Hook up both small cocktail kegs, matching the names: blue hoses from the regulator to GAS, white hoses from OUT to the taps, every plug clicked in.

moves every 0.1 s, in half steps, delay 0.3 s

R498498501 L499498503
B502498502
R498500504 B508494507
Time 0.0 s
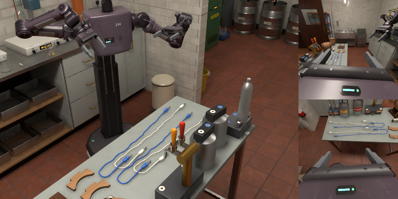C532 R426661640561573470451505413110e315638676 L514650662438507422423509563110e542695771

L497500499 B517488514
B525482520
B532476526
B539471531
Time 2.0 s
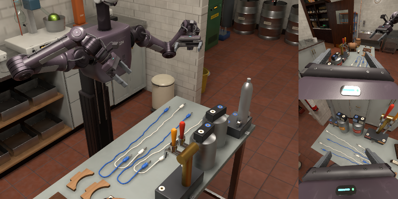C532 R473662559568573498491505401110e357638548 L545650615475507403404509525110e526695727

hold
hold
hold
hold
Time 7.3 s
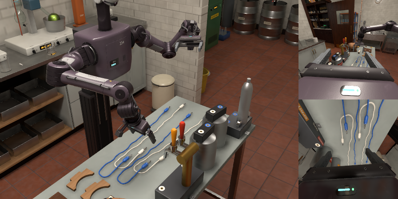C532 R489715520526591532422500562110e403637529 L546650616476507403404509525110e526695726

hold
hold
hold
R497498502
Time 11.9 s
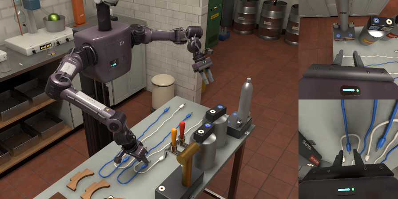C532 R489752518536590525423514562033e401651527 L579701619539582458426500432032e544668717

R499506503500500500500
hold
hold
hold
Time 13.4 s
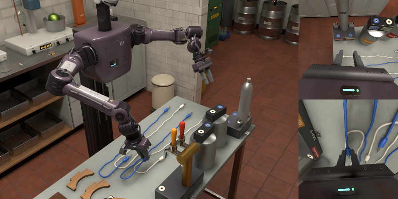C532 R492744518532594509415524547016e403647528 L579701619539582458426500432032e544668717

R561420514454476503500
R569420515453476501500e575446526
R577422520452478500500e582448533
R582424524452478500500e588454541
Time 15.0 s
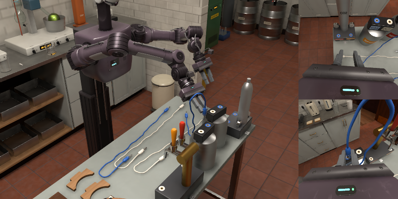C532 R560690534546549426414505449016e462621566 L580701620539582458426500432032e543668717

R499504498
hold
hold
hold
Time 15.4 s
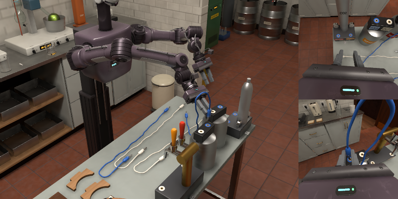C532 R563692533547545424415500447016e465628566 L579701619539582458426500432032e544668717

hold
hold
R494498499
R493498497
R493498497
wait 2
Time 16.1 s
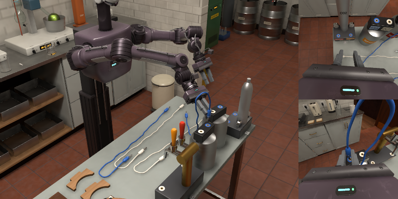C532 R563693533547545424415500447016e465628566 L579701620539582458426500432032e544668717

R495506496
R496512493
R494514494
R494516499
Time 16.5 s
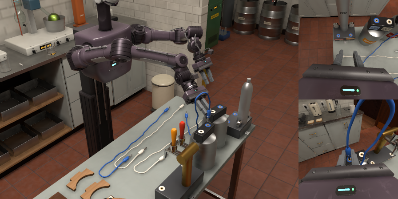C532 R563693533547545424415500447016e465628566 L579701620539582458426500432032e544668717

R496520500
R497524499
R496536500
R496542498498500501500
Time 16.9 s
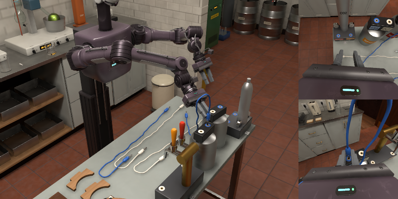C532 R563697532547545424415500447016e465630565 L579701620539582458426500432032e544668717

R494550499e509546492
R493556497
R493564497
R494560499
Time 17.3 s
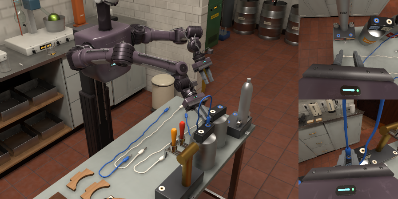C532 R563701532548542423415500447016e467633565 L579700620539582457426500432032e544668717

hold
hold
R493536500
R493522500
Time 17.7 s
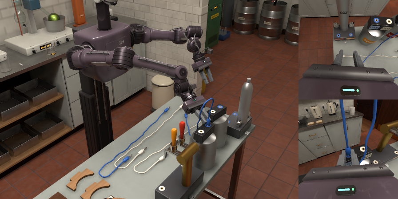C532 R563704532549539422415501447016e468638564 L579700620539582457426500432032e544668716

R493510500
R493500500
R493498500
hold
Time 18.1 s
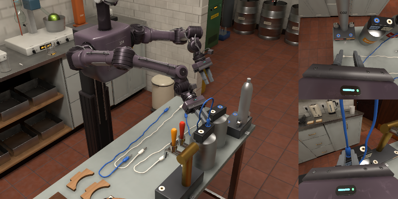C532 R563704532548541423415500447016e468638564 L579701620539582458426500432032e544668716

hold
hold
R493498500503500501517 L493496500501502502500e503488493
L493496500505502504500e507472493
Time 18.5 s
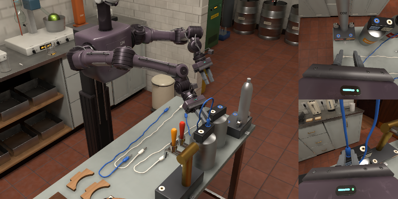C532 R563704532548544424415500447015e467637564 L580701620539582458426500432032e544668717

L489496498510504508500e511458488
L487498499512506511500e512450485
L482502497516508514500e513444475
Re505504504 L478508500520510516500e512436466
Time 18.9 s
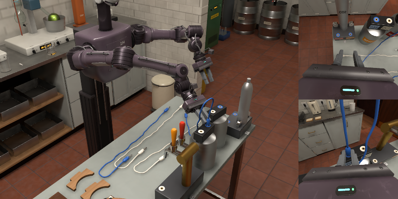C532 R563704532548544424415500447017e467636563 L579700620536584459426500433032e544665717

L473514496523512521500e510426456
R494500502 L469520496528514522500e508430442
R487494513501496502500 L463524495533518522500e505428426
R477494527501492502500 L457530496536520522500e501434412
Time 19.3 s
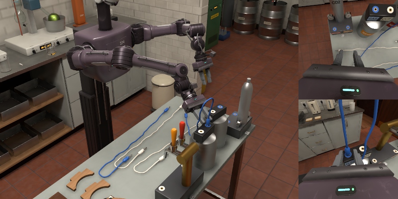C532 R562704532547545424415500447032e467636563 L575702619524592469421500439032e547652712

R465494539502488503500 L456536497536522520500e494444402
R453492546504484507500 L454542498538522519500e488454392
R438492551505476511500 L455546500538524516500e482468386
R426496554507468515500 L453552501538526511500e475482383
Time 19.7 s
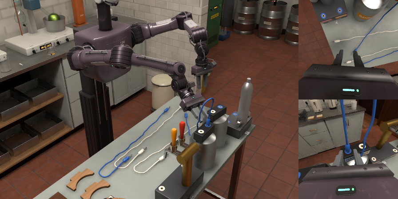C532 R560704536550546427418499443032e465634562 L567708618504600492413499450032e547636697

R414500555510462520500 L450562503536530508500e467492384
R403502552513460525500 L450570503533532503500e459498386
R397508547515460528500 L457576506527532497500e464512407
R395512543518464531500 L461580510517532494500e478528436
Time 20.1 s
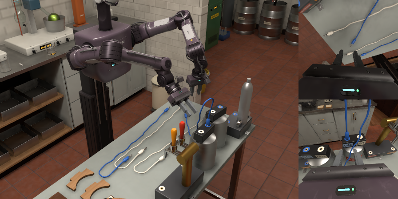C532 R546703548559554441431495427032e455625554 L558720618495598521405502468032e543628674

R405516537520476532500 L473574513507528493500
R421518532520488532500e449496480 L484560512498522494500
R444518524520498528500e477496493 L495544510494516494500
R463514516518506521500 L500532507494510494500
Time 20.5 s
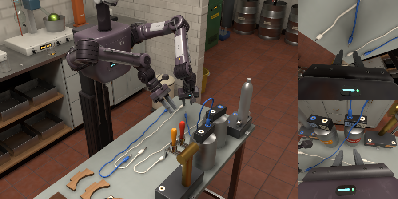C532 R523705558559573465455493411032e433618543 L549737619505592539401508494032e536630655

R478508509513508513500 L499516503496506498500
R487506506507508507500 L498504501
L497500502
hold
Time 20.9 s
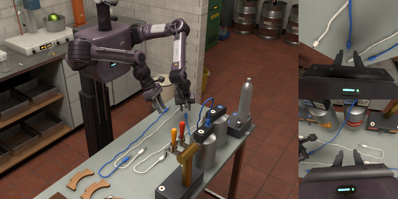C532 R512708562545587477456499410032e425618540 L548746621513593535401512504032e537634654

hold
hold
hold
hold
R502498503
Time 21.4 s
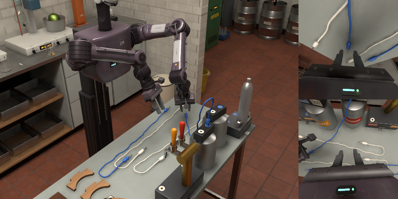C532 R511709563542588478454500411032e426618540 L548746621513593535401512505032e537634654

hold
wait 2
L500510504
L502524506499502498500
L503534508
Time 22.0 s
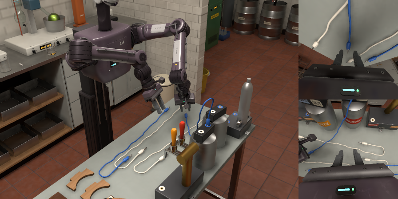C532 R512709563542588478454499411032e426618540 L548746621513593535401512505032e537634654

L504538510500502500500
L503534508e507540496
L502526506499500498468e508536502
L502516506499500498500
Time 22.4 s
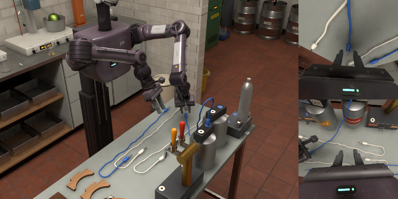C532 R512709563542588478454499411032e426618540 L548751622513593535401512505032e538637654

L499506503
hold
hold
hold
